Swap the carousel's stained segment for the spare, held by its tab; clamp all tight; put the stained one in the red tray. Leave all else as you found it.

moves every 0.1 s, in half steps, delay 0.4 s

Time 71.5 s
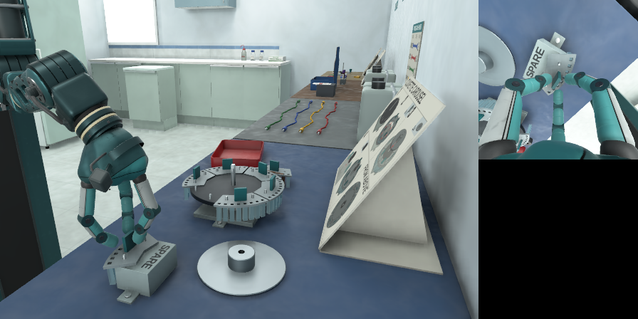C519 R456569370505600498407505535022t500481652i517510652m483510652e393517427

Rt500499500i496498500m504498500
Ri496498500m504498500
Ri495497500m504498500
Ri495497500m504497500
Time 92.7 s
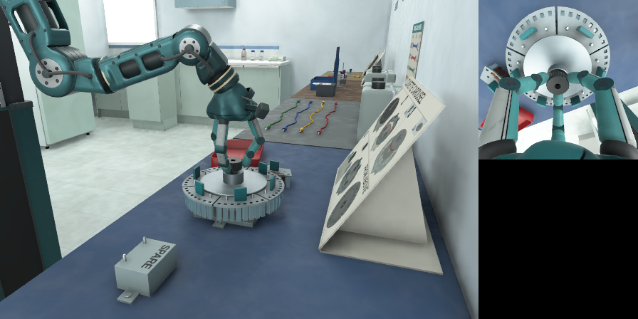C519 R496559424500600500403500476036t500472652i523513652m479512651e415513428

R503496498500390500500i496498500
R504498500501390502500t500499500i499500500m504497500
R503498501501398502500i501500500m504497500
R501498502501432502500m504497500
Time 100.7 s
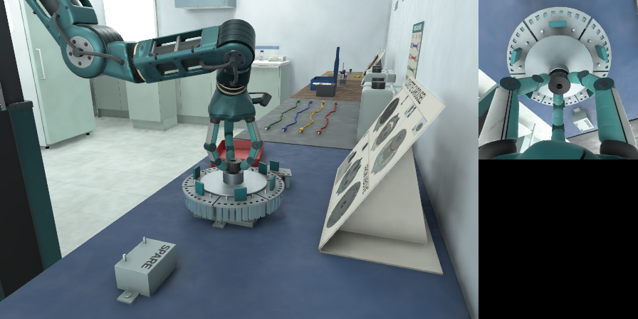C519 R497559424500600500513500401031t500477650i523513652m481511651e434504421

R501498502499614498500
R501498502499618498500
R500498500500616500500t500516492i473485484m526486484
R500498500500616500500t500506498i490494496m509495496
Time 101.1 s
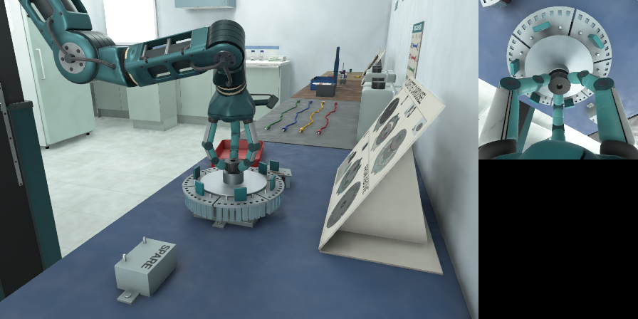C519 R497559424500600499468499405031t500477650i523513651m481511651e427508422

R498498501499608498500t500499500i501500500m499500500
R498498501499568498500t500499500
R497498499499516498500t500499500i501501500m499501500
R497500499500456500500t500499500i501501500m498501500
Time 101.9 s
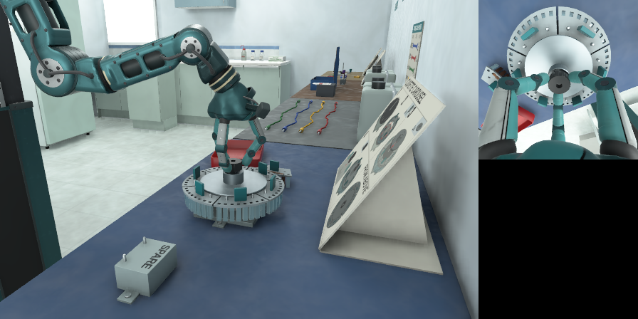C519 R497558425500600500403500476037t500474650i525514652m479512652e415513428

R502500499501390502500t500501502
R502500499501390502500t500504501i496498500m505497500
R502500499503396501500t500505500i501500500m501500499
R500498500503430501500t500505500m501499499
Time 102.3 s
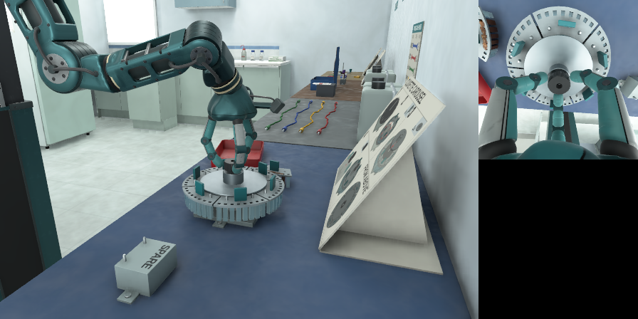C519 R497559424500600499446499416039t500471652i525515652m478513653e423510424

R501498502501466502500t500506500
R500500500498488501500t500505500
R502500499498500501500t500508496i488493495m513492494
R501500497498542501500t500517491i476486488m526485485
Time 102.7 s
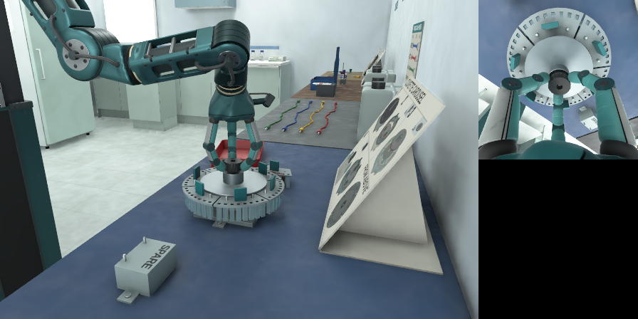C519 R497558424501600501511501401036t500476653i525514653m478513653e434504421

R501500497500586500500t500527483i465480477m537479473
R499500498500612500500t500522488i472484484m531482480
R499498498500616500500
R497498499499618498500t500524487i469483481m533481477
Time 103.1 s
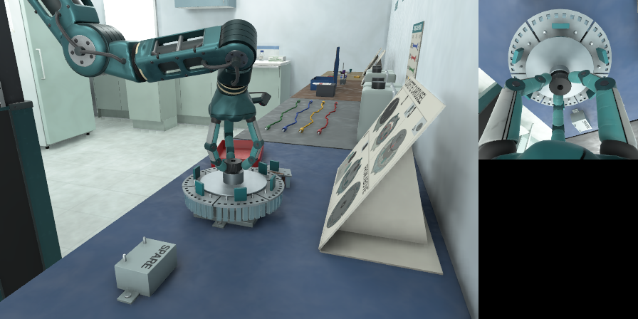C519 R497559425500600500506500400032t500478652i523513652m479512653e434504421

R496498498499618498500t500520490i475486486m527484483
R495498499499618498500t500507497i491495497m510494496
R495498499500610500500t500499500i501500500m499500500
R496498500499568498500t500499500m499501500
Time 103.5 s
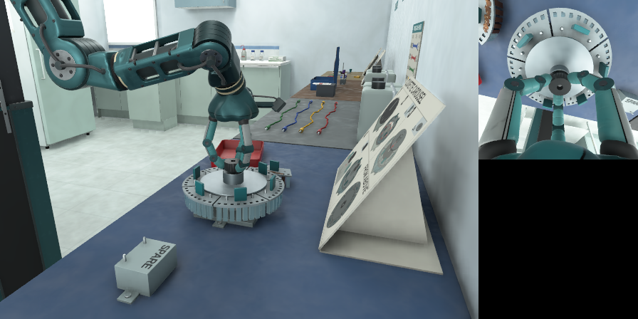C519 R497559425499600500433499426031t500479652i523513651m480512652e421510424

R496500500499516498500t500499500i502501500m498501500
R496500500498458501500t500499500i502501500m498501500
R497502499499414503500t500495499i505503500m494503500
R500502500500394500500t500492499i506503500m493504500
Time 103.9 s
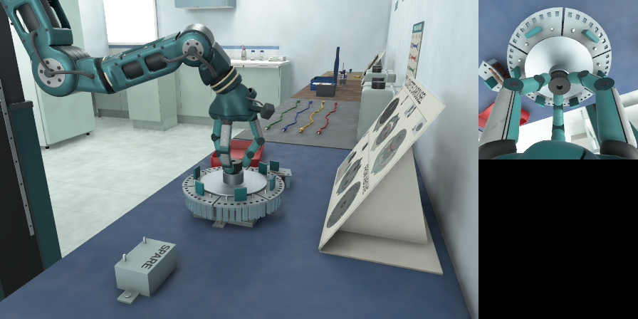C519 R497559424500600500401500487035t500476652i524514652m479512653e415513428

R502500499502390499500t500500499i498499501m503498500
R502498499502390499500t500499500i497498500m504497500
R502498499500390500500t500499501m505497500
R502498499500390500500i495497500m505497500
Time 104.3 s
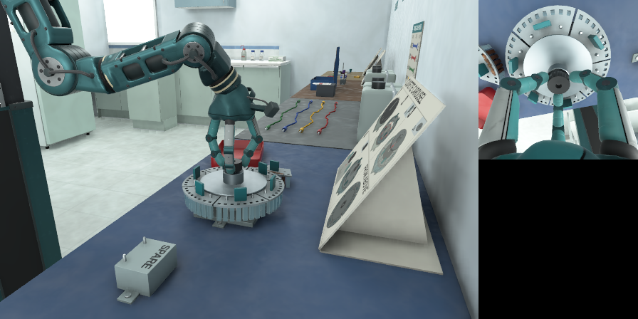C519 R497559425500600499418499442045t500471652i528516652m474515653e418512426

R502498499501398502500m505497500
R500500500501434502500t500501500i499500500m501499500
Rt500509497i491495496m510494495
R501500502500496500500t500519493i479488489m523487487
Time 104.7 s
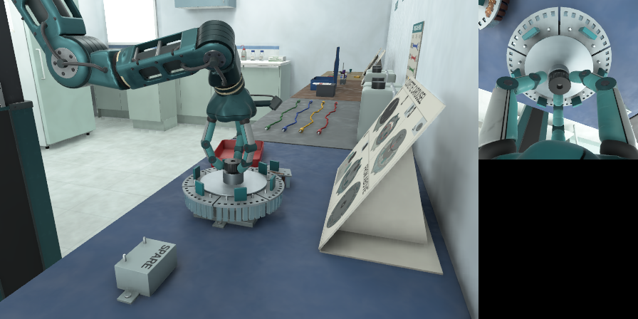C519 R497559424501600499483499401041t500469653i525514652m478513653e429506422

Rt500527487i468481479m533481476
Rt500523488i466480476m535480474
R503498501500506500500t500521489
R503498501500540500500
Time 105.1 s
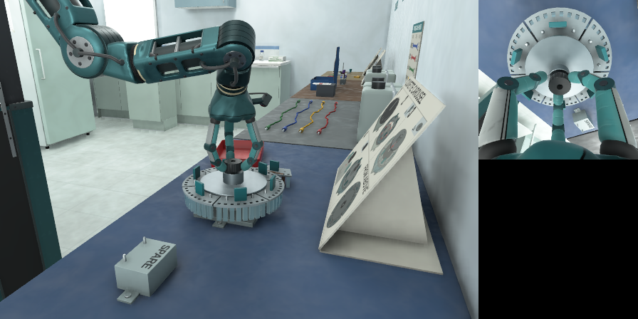C519 R497559424500600500512500401033t500476650i523513652m480512652e434504421

R503498501499578498500i467481477
R501498502499604498500i467481478
R501498502500614500500
R500498500500616500500
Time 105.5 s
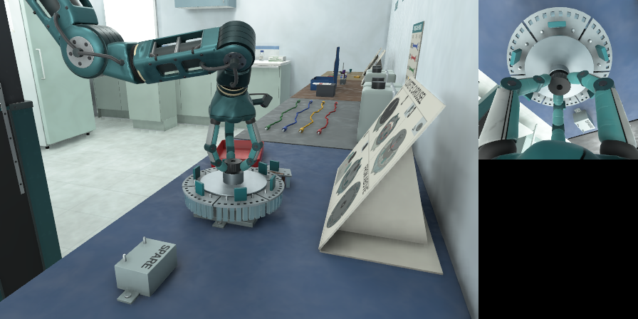C519 R497559424500600500503500400030t500478650i522513651m481511652e433504421

R500498500499616498500t500516493i474485485m527485483
R500498500497616499500t500506498i490495496m510494496
R500498500499608498500t500499500i501500500m499500500
R500498500499568498500t500499500
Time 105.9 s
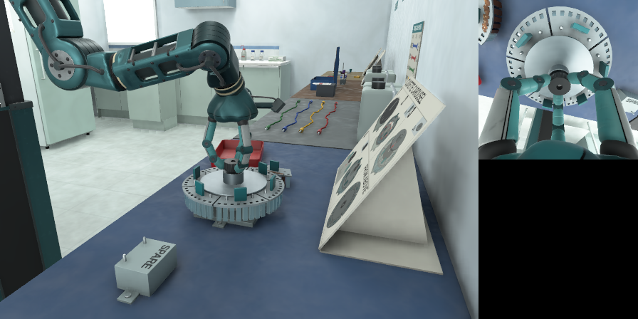C519 R497559425499600500432500427030t500478650i522513651m481511652e421510424

R497498499499516498500t500498500i501501500m499501500
R497500499498456501500t500498499i501501499m499501499
R497500499498414501500t500495500i503502500m495503500
R500500500500394500500t500492501i504502500m493504500
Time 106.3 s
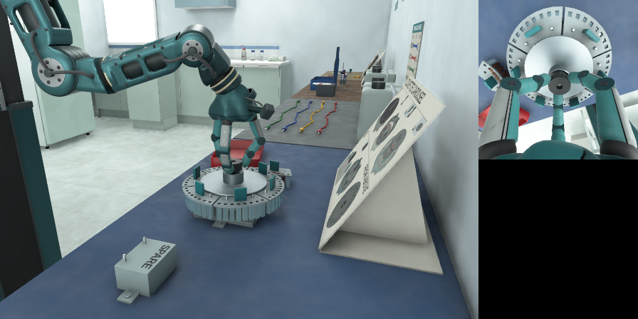C519 R497559425500600500401500487035t500476650i524514652m479512653e415513428

R500500500500390500500t500494503i499499501m502499501
R502500499500390500500t500495502m504498500
R501500497501390502500
R502500499501390502500i496498500m505497499
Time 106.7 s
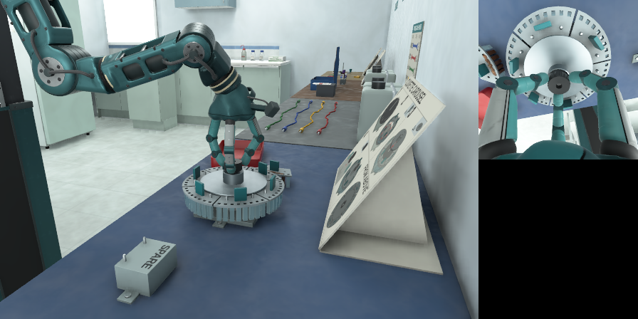C519 R497559425500600499418499443043t500471650i527515652m475514652e418512426

R502498499501396502500t500499500i496497500m501500500
R500498500501430502500t500500501i499500500
R502498499501466502500t500512497i486492494m515491493
R500500500500488500500t500523491i473485484m528484483
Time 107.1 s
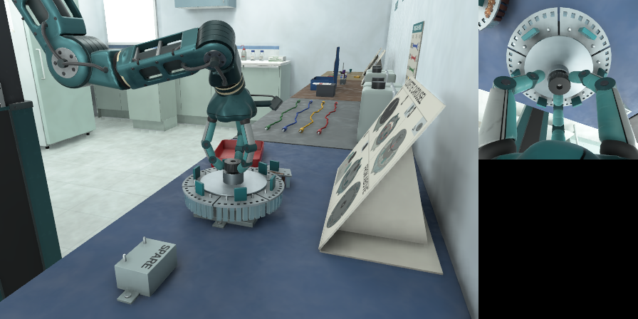C519 R497559424500600499483499401042t500466652i524514653m478513653e429506422

R500500500500500500500t500529486i465480475m537479473
R501500502500542500500t500520490
R501498502498586501500
R498498501500610500500i467481477
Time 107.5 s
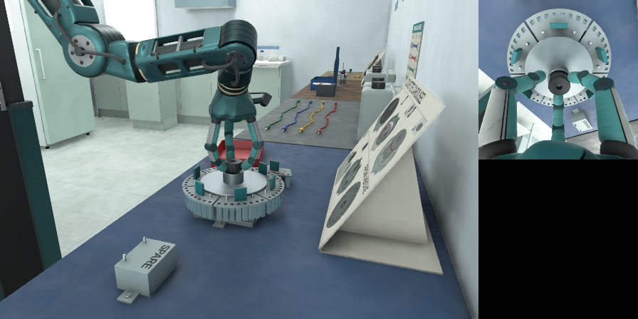C519 R497559424500600500516500401033t500476650i522513652m479512652e435503421

R498498501499616498500m535480475
R498498501499620498500
R498498501499618498500t500515493i474485484m527485483
R498498501499618498500t500505498i490494496m510494496
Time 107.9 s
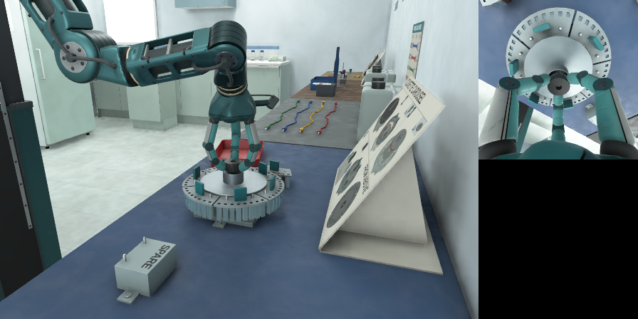C519 R497559424499600500469499405031t500477649i521512651m480512652e428507422

R498498501499608498500t500499500i500500501m499500500
R498498501499568498500t500499500i501500500
R498498501499516498500t500499500i501501500m499501500
R498500501500458500500t500499500i501501499m498501500
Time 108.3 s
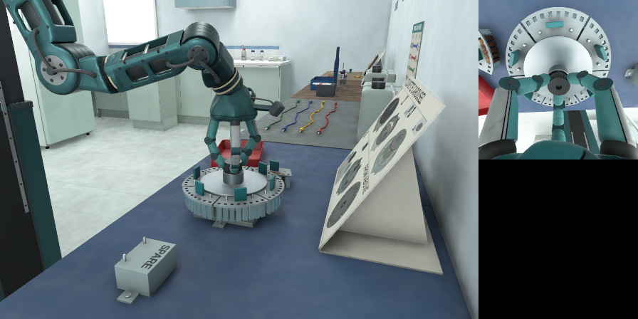C519 R497559424499600500408499460032t500476649i522513651m480512652e417512427

R500500500500416500500t500497500i502501499m497502500
R502500499500394500500i502501499
R502500499500390500500t500497502i501501500m503498500
R502500499500390500500t500499502i502501501
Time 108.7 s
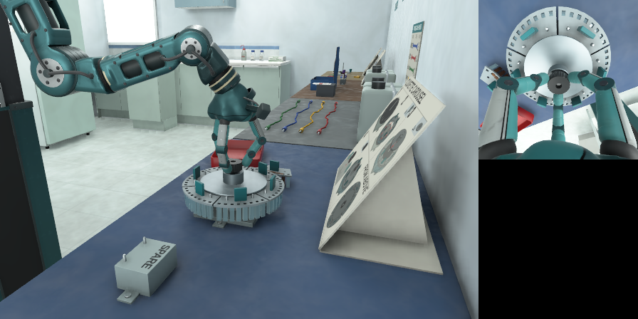C519 R497559425500600500403500476037t500473650i524514652m478513652e415513428

R502500499502390499500t500500502
R502500499502390499500t500503501m504497500
R501498497500398500500t500504500m500500499
R502498499501434502500t500504500m501500499
